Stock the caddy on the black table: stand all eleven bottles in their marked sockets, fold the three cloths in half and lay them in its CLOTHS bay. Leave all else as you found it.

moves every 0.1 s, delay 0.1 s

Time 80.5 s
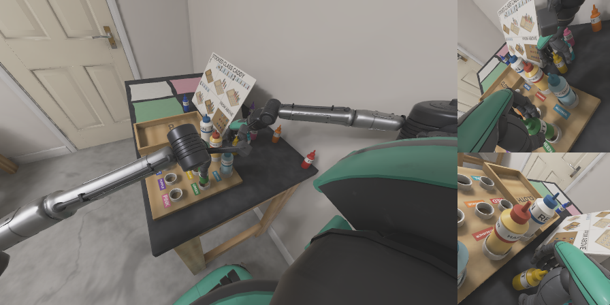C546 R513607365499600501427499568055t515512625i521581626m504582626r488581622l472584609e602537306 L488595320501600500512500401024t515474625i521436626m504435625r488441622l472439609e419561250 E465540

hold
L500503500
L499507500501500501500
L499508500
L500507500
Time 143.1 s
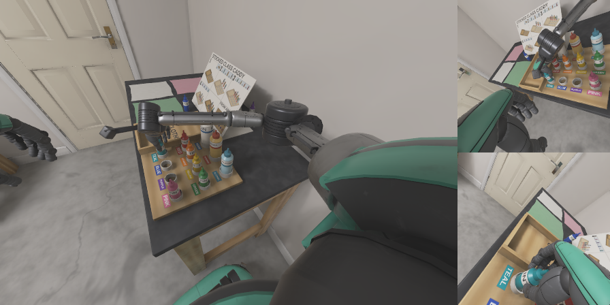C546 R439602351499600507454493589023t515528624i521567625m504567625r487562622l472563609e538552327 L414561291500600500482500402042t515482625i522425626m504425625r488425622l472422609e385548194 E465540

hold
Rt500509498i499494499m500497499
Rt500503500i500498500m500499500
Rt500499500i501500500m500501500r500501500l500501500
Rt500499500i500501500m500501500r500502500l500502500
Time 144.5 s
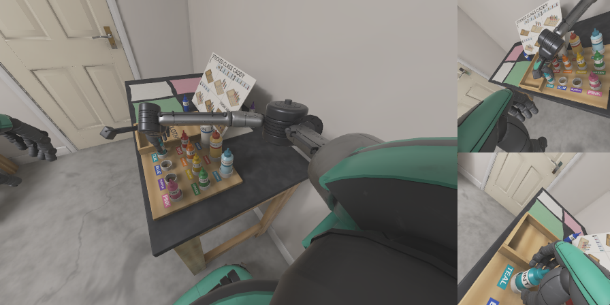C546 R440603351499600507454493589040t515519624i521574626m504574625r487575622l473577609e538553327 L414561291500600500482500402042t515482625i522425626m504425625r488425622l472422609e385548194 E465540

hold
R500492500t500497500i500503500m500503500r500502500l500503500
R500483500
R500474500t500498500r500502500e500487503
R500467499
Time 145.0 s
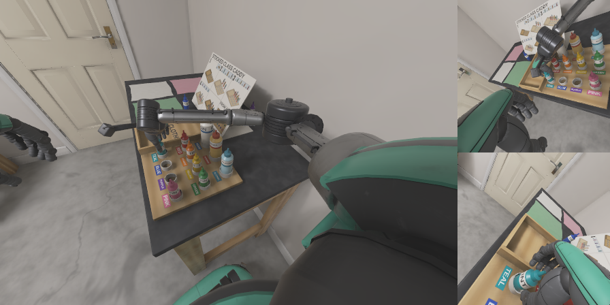C546 R440599351499600507454493589045t515517624i521577626m504577625r487577622l473579609e538551327 L414561291500600500482500402042t515482625i522425626m504425625r488425622l472422609e385548194 E465540

R500460499
R500455500
R501454500
R504456500e501480502
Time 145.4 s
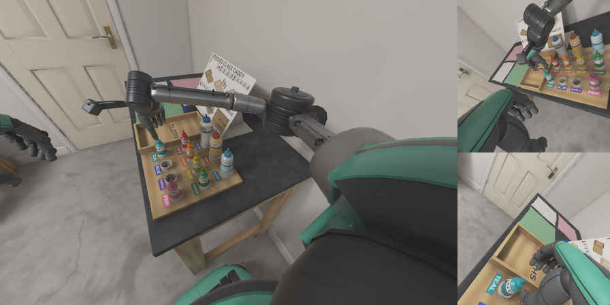C546 R440583351499600507455493589046t515516624i521577626m504577625r487578622l473580609e538545328 L414561291500600500482500402042t515482625i522425626m504425625r488425622l472422609e385548194 E465540

R512463500499499499500e508483502
R521471500500498498500e516487502
R531482500500497497500e526493502
R538489500500496496500e534495501
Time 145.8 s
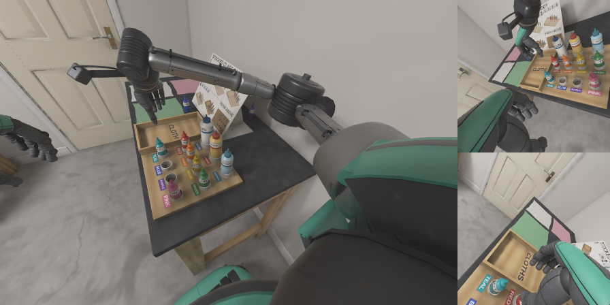C546 R445568351500600507453494588046t515516624i521577626m504577625r487578622l473580609e541538329 L414561291500600500482500402042t515482625i522425626m504425625r488425622l472422609e385548194 E465540

R544495501500495495500
R546496501500495496500
R547497500500495496500
R547497500500495495500
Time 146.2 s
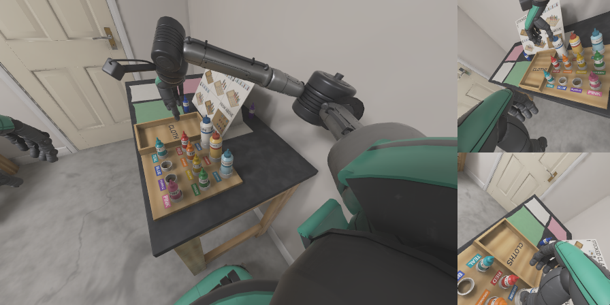C546 R463564352505600508447495585046t515516624i521577626m504577625r487578622l473580609e558537329 L414562291500600500482500402042t515482625i522425626m504425625r488425622l472422609e385548194 E465540

R547497501500496495500
R547498502500496495500
R546499503500495495500
R546500506501495495500
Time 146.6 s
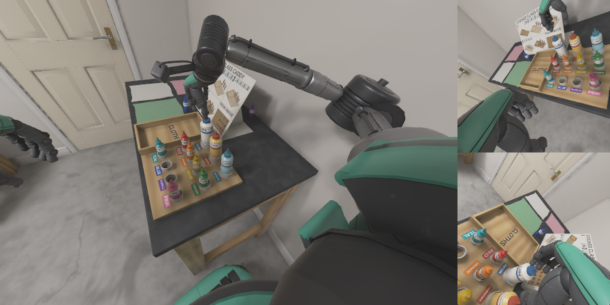C546 R483563352511599510441498581046t515516624i521577626m504577625r487578622l473580609e576536324 L414562291500600500482500402042t515482625i522425626m504425625r488425622l472422609e385548194 E465540

R546501509502495496500
R545503512503494496500
R545503513503494496500
R545503514503495496500
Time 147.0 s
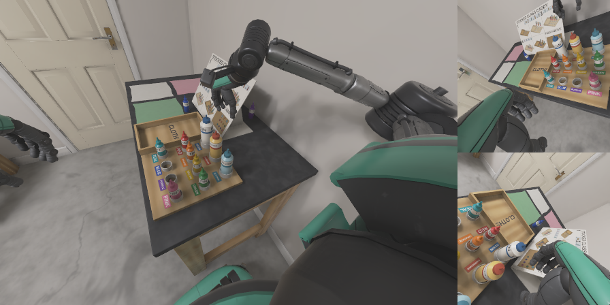C546 R503564357516598515434499576046t515516624i521577626m504577625r487578622l473580609e593535314 L414562291500600500482500402042t515482625i522425626m504425625r488425622l472422609e385548194 E465540

R544504515503495496500
R544504515503494496500
R543505517503494496500e522497472
R542506519504494496500e517498474
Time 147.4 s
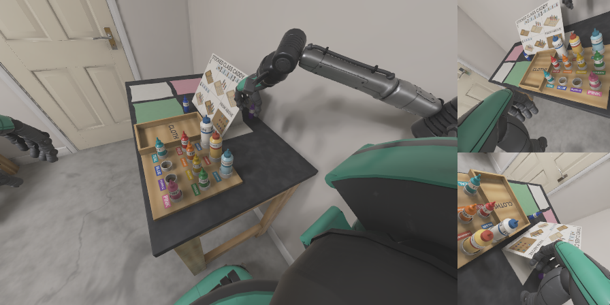C546 R522566364520596521428500570046t515516624i521577626m504577625r487578622l473580609e606532300 L414562291500600500482500402042t515482625i522425626m504425625r488425622l472422609e385548194 E465540

R540507522504494497500e513499478
R539508524503494497500
R536510527503494498500
R534510529503495498500
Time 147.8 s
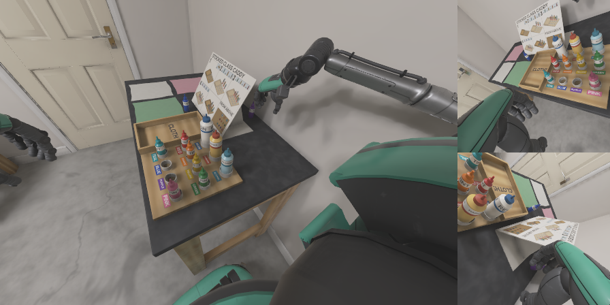C546 R540568373522593528422500563046t515516624i521577626m504577625r487578622l473580609e612530291 L414561290500600500482500402042t515482625i522425626m504425625r488425622l472422609e385548194 E465540

R530510527503495498500
R525508523503495498500
R519506517503497499500
R514504511502498499500
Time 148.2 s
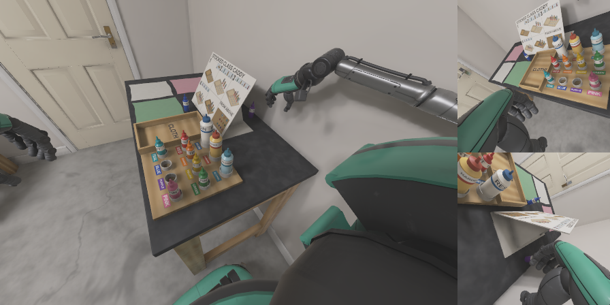C546 R553572385522591534418499557046t515516624i521577626m504577625r487578622l473580609e613530289 L414561290500600500482500402042t515482625i522425626m504425625r488425622l472422609e385547194 E465540

R511503509501498499500
R509502508
R505501505501499500500
hold
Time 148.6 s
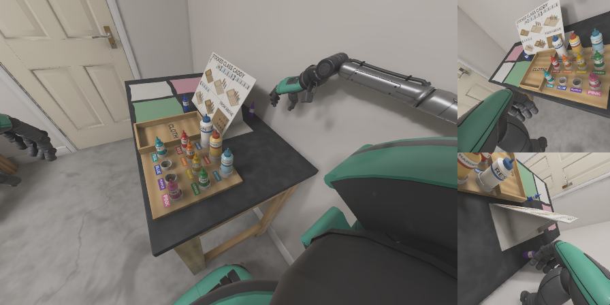C546 R558573390522590536416499554046t515516624i521577626m504577625r487578622l473580609e613530290 L414561290500600500482500402042t515482625i522425626m504425625r488425622l472422609e385547194 E465540

hold
hold
hold
R500501500 L500500500
R500506500e499501501 L500506500e501510504
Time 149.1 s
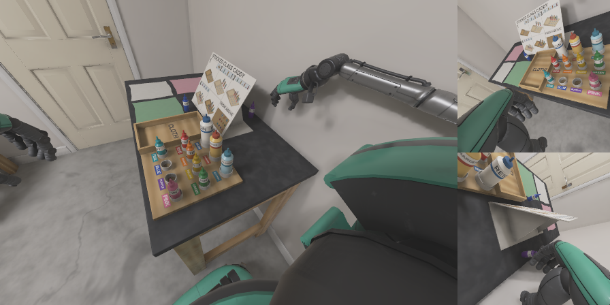C546 R558574391522590537416498554046t515516624i521577626m504577625r487578622l473580609e613530290 L414561290500600500482500402042t515482625i522425626m504425625r488425622l472422609e385547194 E465540

R500514500499500499500e498503501 L500515501499500500500e500524507
R499522500e497507501 L500524501e499534509
R498527501e497509500 L499527501e499538508
R499526501e497509500 L499527501e499536506
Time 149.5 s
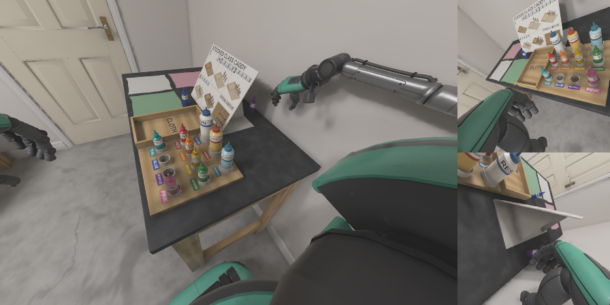C547 R560575388523590536416500554046t515516624i521577626m504577625r487578622l473580609e614524288 L416562289500600499482499402042t515482625i522425626m504425625r488425622l472422609e386549195 E466540

R500521500e497508499 L500521500e498530506
R501518499e497508498 L500518499e498528507
R501515499e496508498 L501515498e497528508
R500508500501500501500e496508496 L501509499e497525510
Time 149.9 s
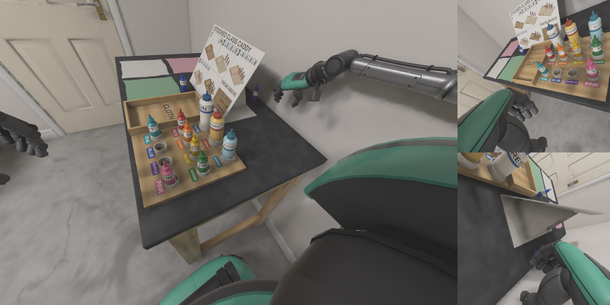C549 R563574384523590536416499555046t515516624i521577626m504577625r487578622l473580609e615517283 L419561285500600499482499402042t515482625i522425626m504425625r488425622l472422609e388553194 E465540

R500501499e498503496 L501501499e498514508
hold
hold
hold
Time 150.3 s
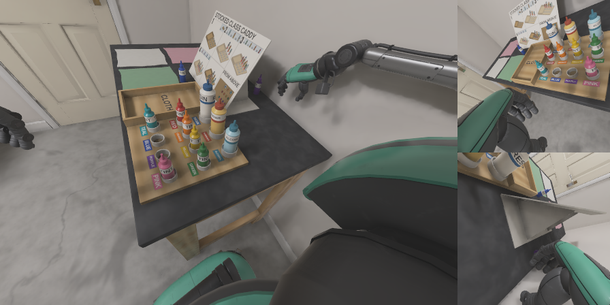C550 R565569382522590537416498555046t515516624i521577626m504577625r487578622l473580609e616514279 L420556283500600499481499402042t515482625i522425626m504425625r488425622l472422609e388554195 E465540

R500501501 L500501501500500500500
R499501504 L499501501
R497500509
R495500517
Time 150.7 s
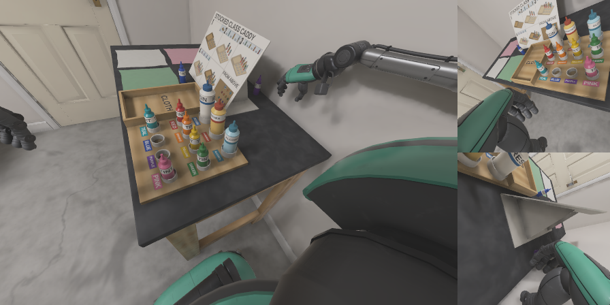C550 R565569383522590537416498555046t515516624i521577626m504577625r487578622l473580609e615514280 L420557283500600499481499402042t515482625i522425626m504425625r488425622l472422609e388554195 E465540

R493500525
R491501530500499500500
R490501532
R490500532
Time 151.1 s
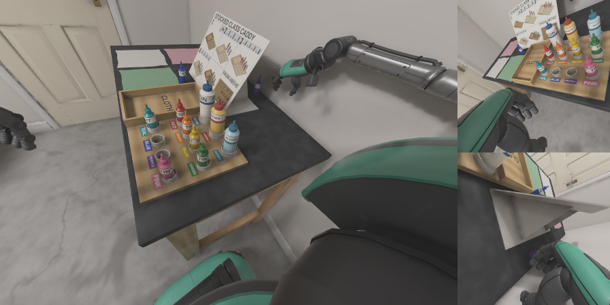C550 R561570394522590537416498554046t515516624i521577626m504577625r487578622l473580609e612521289 L420557283500600499481500402042t515482625i522425626m504425625r488425622l472422609e388554195 E465540

R489499531
R488499531
R488500530
R487501530
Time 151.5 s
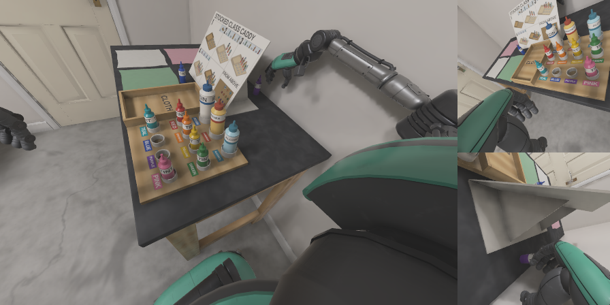C550 R556569408522591536416498554046t515516624i521577626m504577625r487578622l473580609e604533302 L420557283500600500481500402042t515482625i522425626m504425625r488425622l472422609e388554195 E465540

R486500530
R484500529
R484500529
R485500528501499499500
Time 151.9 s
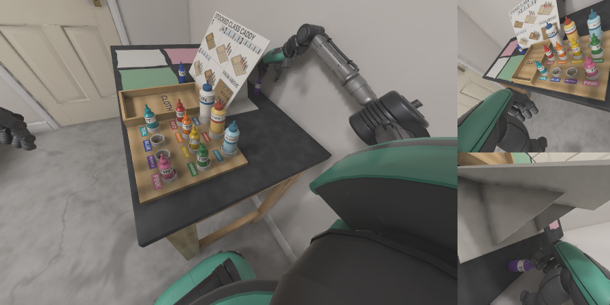C550 R550569421522590537416498554046t515516624i521577626m504577625r487578622l473580609e590542314 L420557283500600499481499402042t515482625i522425626m504425625r488425622l472422609e388554195 E465540

R487499524
R490499519
R493499514
R495499509
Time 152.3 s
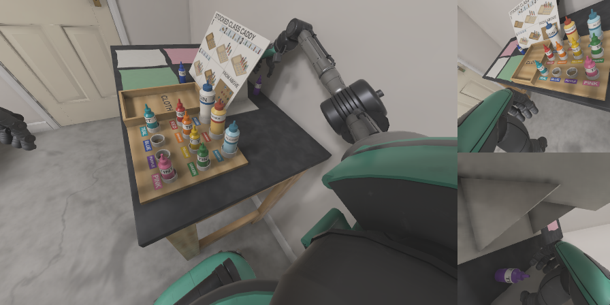C550 R545570430522590537416499553046t515516624i521577626m504577625r487578622l473580609e575542321 L420557283500600499481499402042t515482625i522425626m504425625r488425622l472422609e388554195 E465540

R498499505
R500499502500500500500
hold
hold
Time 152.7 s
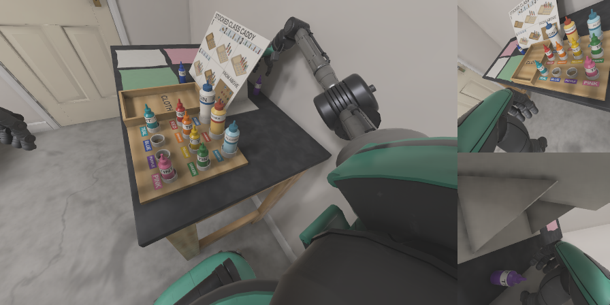C550 R544569432522590537416499554046t515516624i521577626m504577625r487578622l473580609e570540323 L420557283500600499481499402042t515482625i522425626m504425625r488425622l472422609e388554195 E465540

R500505500
R501511500
R501517501
R501521501
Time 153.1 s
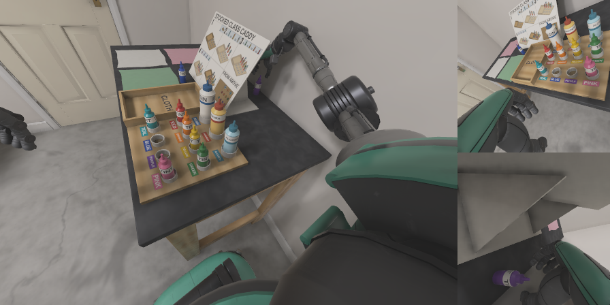C550 R544573432522590537416499554046t515516624i521577626m504577625r487578622l473580609e570541323 L420557283500600499481499402042t515482625i522425626m504425625r488425622l472422609e388554195 E465540

R500523500501501501500
R500522500
R501517500500500500500
R500510499
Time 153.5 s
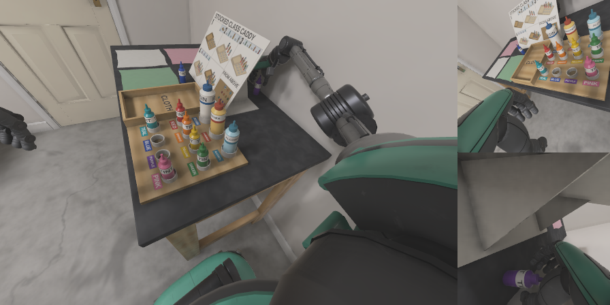C550 R544582433522590537416498554046t515516624i521577626m504577625r487578622l473580609e571545322 L420557283500600499481499402042t515482625i522425626m504425625r488425622l472422609e388554195 E465540

R500504499
hold
R500500500
hold
R500500500t500504500i500496500m500498500r500497500l500497500
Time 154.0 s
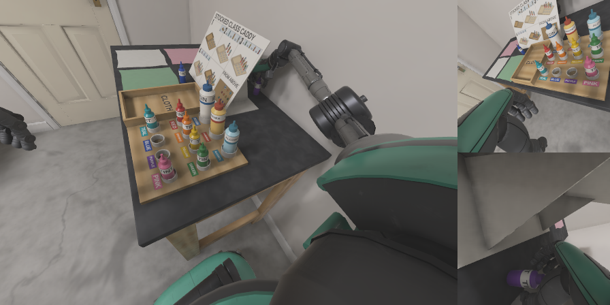C550 R544584433522590537416498554046t515516624i521577626m504577625r487578622l473580609e571546322 L420557283500600499481499402042t515482625i522425626m504425625r488425622l472422609e388554195 E465540

Rt500509500i500491500m500492500r500491500l500491500
Rt500512500i500488500m500488500r500488500l500488500
Rt500505500i500494500m500493500r500495500l500495500
Rt500504500i500496500m500495500r500496500l500496500
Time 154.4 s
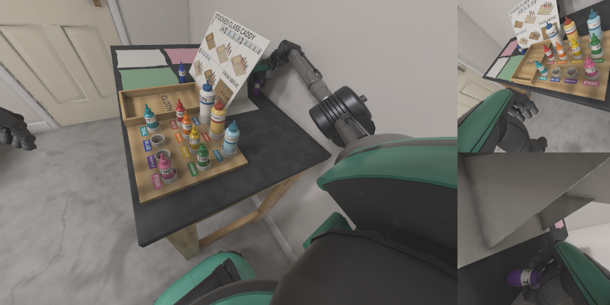C550 R544584433522590537416498554027t515526625i521568626m504568625r487568622l472570609e570546322 L420557283500600499481499402042t515482625i522425626m504425625r488425622l472422609e388554195 E465540

Rt501503499i499496499m500501500r500494500l500494500
Rt501509497i499494498m500500499
Rt501514496i499492498m500498499
hold
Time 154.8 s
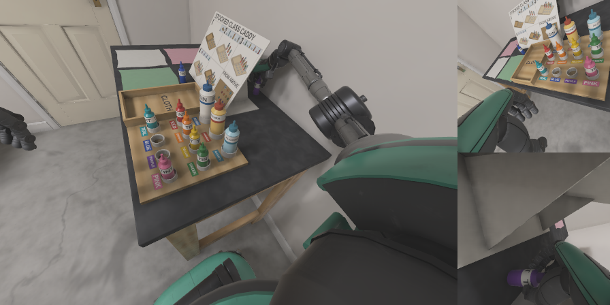C550 R544584433522590537416498554025t515527624i521567626m504567625r487562622l472564609e570546322 L420557283500600499481499402042t515482625i522425626m504425625r488425622l472422609e388554195 E465540

Ri500490497m500497499
Ri500489497m500496499r500499500l500499500
Rt502512497
Rt502513497
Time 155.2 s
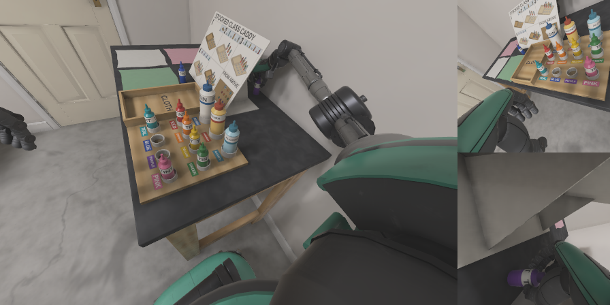C550 R544584433522590537416498554024t514528624i521566626m504566625r487561622l472563609e570546322 L420557283500600499481499402042t515482625i522425626m504425625r488425622l472422609e388554195 E465540

Re503496500
hold
Re505491500
Re505488500
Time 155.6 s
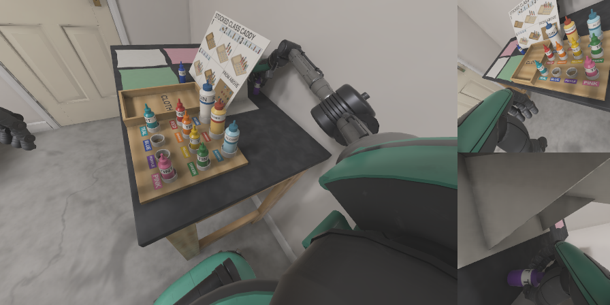C550 R544584433522590537416498554024t514527624i521566626m504566625r487561622l472563609e571545322 L420557283500600499481499402042t515482625i522425626m504425625r488425622l472422609e388554195 E465540

R501499500
Rt502512497i499491498e503491499
R500499500e503489500
Re503489499
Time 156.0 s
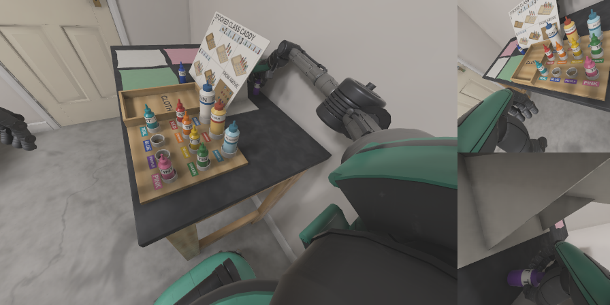C550 R544584433522590537416498554024t515527624i521567626m504566625r487560622l472563609e573541322 L420557283500600499481499402042t515482625i522425626m504425625r488425622l472422609e388554195 E465540

Rt501511497m500498499e502490499
R501499500t501510498e501490500
Ri500491498e501490500
R500497500
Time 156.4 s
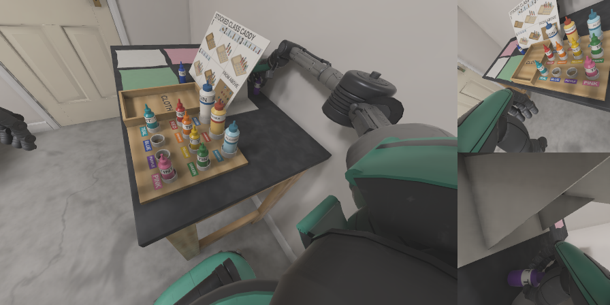C550 R544584433522590537416498554024t515527624i521566626m504566625r487560622l472563609e573536322 L420557283500600499481499402042t515482625i522425626m504425625r488425622l472422609e388554195 E465540

R500494500i500492498 L499498499
R501491497t502510498 L498497499500501500500
R504490491t502509498i499493498 L498497499
R509491484t501508498 L499497499
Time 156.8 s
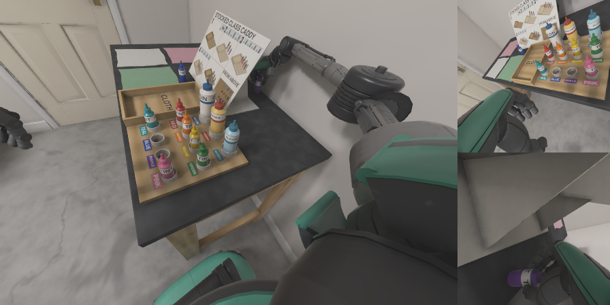C550 R545581432522590537416498554024t515527624i521566626m504566625r487560622l472563609e575534322 L420556283500600499481499402042t515482625i522425626m504425625r488425622l472422609e388554195 E465540

R515494474m500499500e539493480 L499497499
R518497466e545494472 L498497499501501500500
R519498462t501510498 L497496498
R518498462500500500500 L496496497500501500500
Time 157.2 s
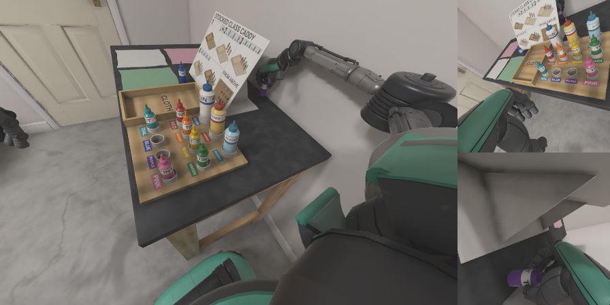C550 R551580420522590538416498554024t514527624i521566626m504566625r487560622l472563609e590532314 L419555283500600500480500402042t515482625i522425626m504425625r488425622l472422609e388554194 E465540

R517497463 L496496498
R515496464 L496496499500501500500
R511493464 L497495499
R506489465499501501500t501508498 L497495498500501500500
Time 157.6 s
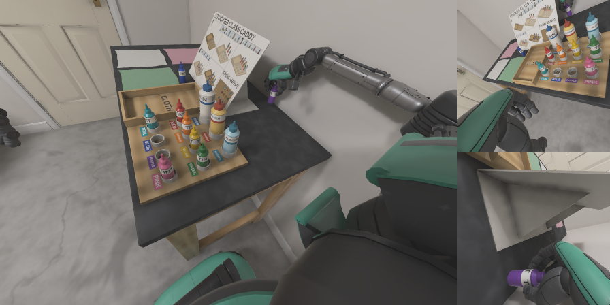C550 R558578404522590538416498554024t514527624i521566626m504566625r487560622l472563609e605532301 L417553282500600500478500402042t515482625i522425626m504425625r488425622l472422609e388553194 E465540

R500486466500502501500 L496495498
R495482467500503501500 L496495498500501500500
R490480467500503501500 L496496498
R487478468500503501500e509504484 L496496498500501500500
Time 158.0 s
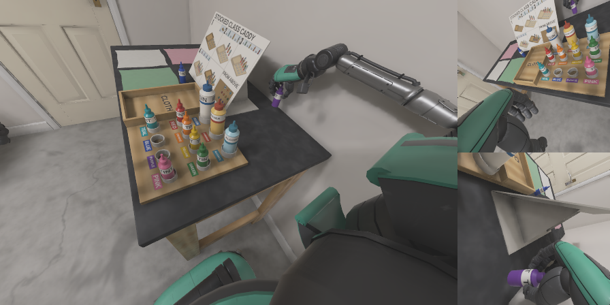C550 R557572389522590538418496556024t514527624i521566626m504566625r487560622l472563609e613532290 L416551281500600500477500403042t515482625i522425626m504425625r488425622l472422609e388552194 E465540

R486477468500503501500 L496496499
R486477468501503501500 L497495499500501501500
R486478468501503501500 L497495498
R485477468500503501500 L496495498500501500500
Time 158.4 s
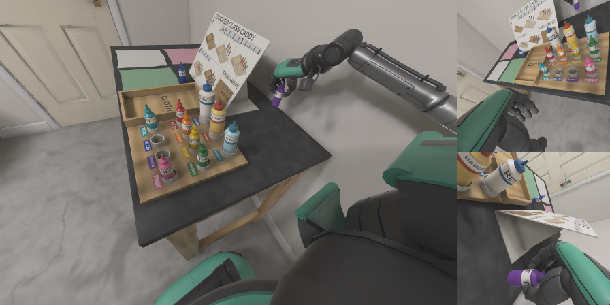C550 R552563375522590538420494560024t514527624i521566626m504566625r487560622l472563609e617533283 L414550281500600500476500403042t515482625i522425626m504425625r488425622l472422609e387551194 E465540

R484478469500503501500 L496495498
R481479471500503501500 L497495499500501500500
R478481473500503500500 L497496499500501500500
R475482475500503500500 L496496499500501500500
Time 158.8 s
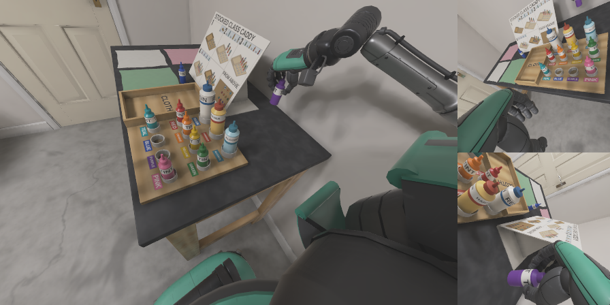C550 R544554362523590538423493563024t514527624i521566626m504566625r487560622l472563609e618533280 L413548280500600500474500403042t515482625i522425626m504425625r488425622l472422609e387551194 E465540

R472483477499503500500 L496496498500501500500
R469483478499503500500 L496495498500501500500
R467484478500503500500 L496495498500501500500
R467485479500503500500 L497496499500501500500
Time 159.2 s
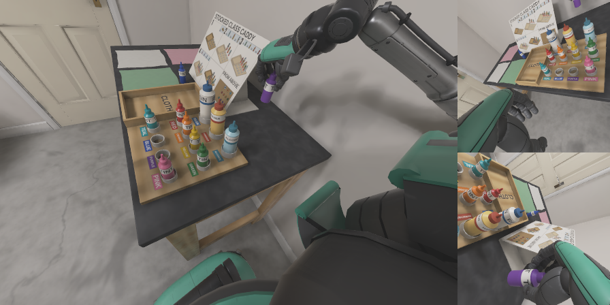C550 R532546351525590536426493567024t514527624i521566626m504566625r487560622l472563609e615531287 L411546279500600500473500404042t515482625i522425626m504425625r488425622l472422609e387550194 E465540

R467485479500503500500 L497496499500501500500
R466486479500502500500 L497495499500501500500
R465489480500502500500t501509498m500498499 L496495498500501500500
R465492480500503500500e467486531 L496495498500501500500e500499501
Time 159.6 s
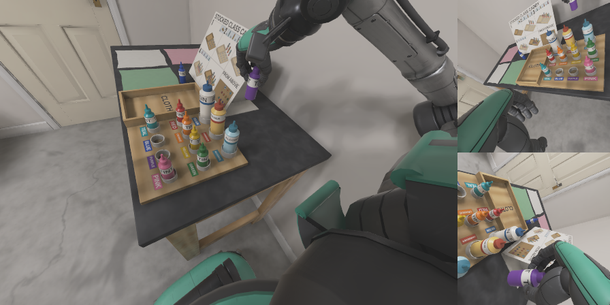C550 R518541342526590536429493570024t514527624i521566626m504566625r487560622l472563609e605528301 L409544279500600500472500404042t515482625i522425626m504425625r488425622l472422609e387549194 E465540

R465495481e465483528 L496496498500501500500e500499500
R464497481500502500500e463484525 L497496498500501500500
R463500481 L497496498500501500500
R462501482500501500500 L496495499
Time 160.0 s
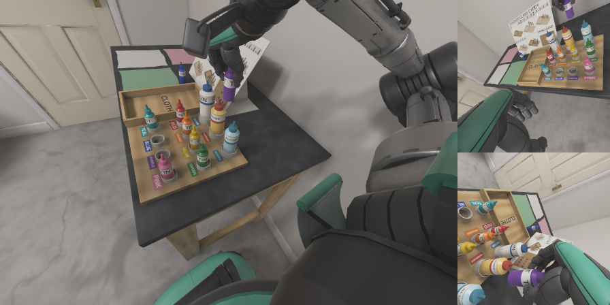C550 R503539333527590535431493572024t514527624i521566626m504566625r487560622l472563609e590522314 L408542278500600500470500405042t515482625i522425626m504425625r488425622l472422609e387549194 E465540

R462502482500502500500 L496495499500501500500
R463503482e455487515 L497495498
R463504482500501501500e459480508 L497495498500501500500e499498500
R463506482500502501500e460474502 L496495498500501500500
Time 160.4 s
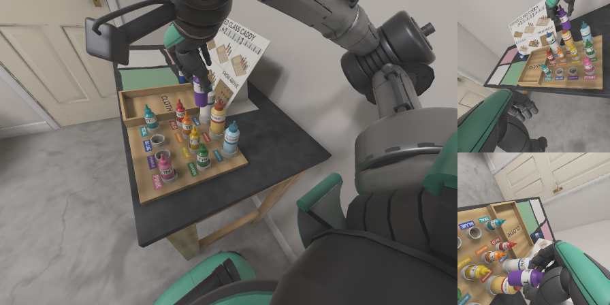C550 R487540325528590534433493574024t514527624i521566626m504566625r487560622l472563609e570517322 L406540278500600500469500405042t515482625i522425626m504425625r488425622l472422609e387548195 E465540

R464508482e461473498 L496496498500501500500
R464509483500501500500e463473495 L497495499501501500500
R467512484500501500500e463476492 L497496499500501500500
R470515486500501501500e467486494 L497495498500501500500
